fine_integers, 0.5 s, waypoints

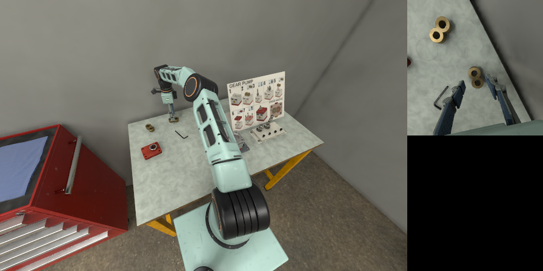R 709 22 60, 0 0 -100, 96 -27 0, 58. Base. Camera -9 104 662, 59 -25 -76, -39 -92 0
70907,2217,6019,25000,19002,-92,5765,0,0,0

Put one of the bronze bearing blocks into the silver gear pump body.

71205,2118,3140,24412,19787,29,5764,-4,-8,0
